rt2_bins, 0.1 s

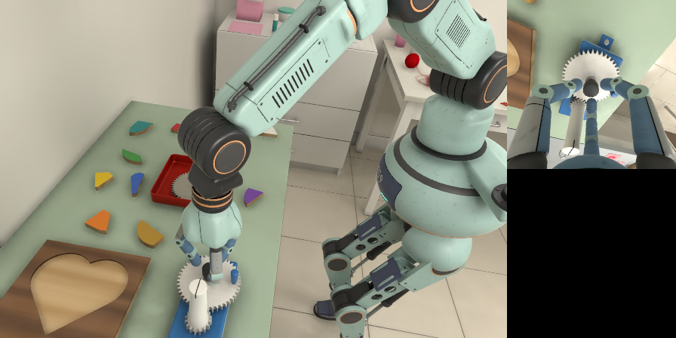R 494 339 82, 0 1 -100, -96 27 0, 32, tips 0 -24 147, 21 12 147, -21 12 147. Base. Camera 470 730 606, -6 -78 -62, -100 1 9

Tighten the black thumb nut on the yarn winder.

0 128 129 125 128 128 136 197 128 128 128 128 128 128 128 128 128 128 128 128
